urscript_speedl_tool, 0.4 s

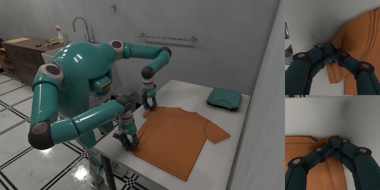R -97 610 590, 0 100 -1, -84 0 54, 0, tips 0 -10 145, 12 3 146, -12 3 146. L 7 610 890, 0 100 -1, 83 -1 -55, 0, tips 0 8 146, 12 -4 146, -12 -4 147. Base. Camera 1408, -3 50 87, 100 6 0

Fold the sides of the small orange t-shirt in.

speedl(in_tool([0.001, -0.002, -0.010, 0.00, 0.00, 0.00]), a=5) # right
rq_move(255) # right
set_thumb([0.000, 0.023, -0.020]) # right
set_index([0.000, -0.020, -0.016]) # right
set_middle([0.000, -0.019, -0.015]) # right
speedl(in_tool([0.001, 0.006, -0.015, 0.00, 0.00, 0.00]), a=5) # left
rq_move(255) # left
set_thumb([0.000, -0.022, -0.023]) # left
set_index([0.000, 0.020, -0.014]) # left
set_middle([0.000, 0.018, -0.016]) # left
set_base([0.000, 0.000, 0.000])
